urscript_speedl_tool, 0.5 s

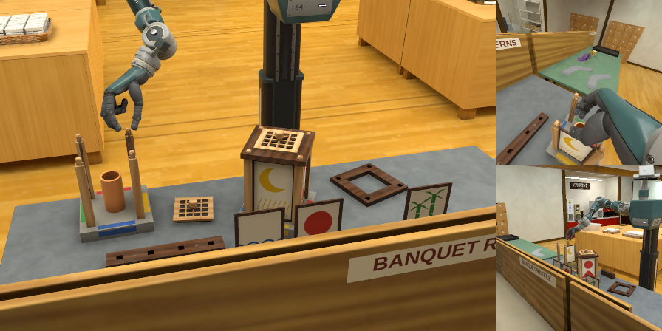R -289 537 1083, 9 89 -45, -92 -10 -37, 22, tips 15 29 125, 24 65 125, 6 65 125, -10 40 66, -21 39 60. Base. Camera 800, 0 51 86, 100 0 0

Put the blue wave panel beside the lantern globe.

speedl(in_tool([0.030, 0.006, -0.058, 0.00, 0.00, 0.00]), a=5)
rq_move(184)
set_thumb([0.000, -0.005, 0.000])
set_index([0.000, 0.004, 0.000])
set_middle([0.000, 0.005, 0.000])
set_ring([0.000, 0.000, 0.000])
set_little([0.000, 0.000, 0.000])
set_base([0.000, 0.000, 0.000])
